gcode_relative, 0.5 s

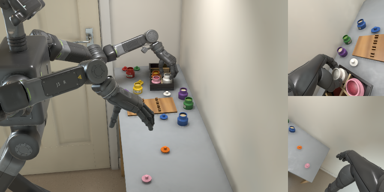R 383 -327 339, 0 0 -100, 100 0 0, 96, tips 15 -12 123, 21 106 124, 4 106 125, -13 107 122, -28 104 102. L 602 439 74, 2 1 -100, -84 55 -1, 31, tips 15 -24 124, 23 -69 125, 6 -70 125, -10 -43 56, -22 -42 51. Base. Camera 360 -1267 1030, 6 84 -53, 100 -7 -1

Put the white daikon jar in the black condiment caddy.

T1 G91 G1 X-0.1 Y-0.3 Z0.0
T2 G91 G1 X-0.3 Y-0.3 Z-12.6 A0.1 B-0.1 C0.0 S16.5
T2 M100 (thumb) -1.5 12.5 4.0
T2 M100 (index) 0.4 -6.6 1.1
T2 M100 (middle) 0.1 -7.6 2.0
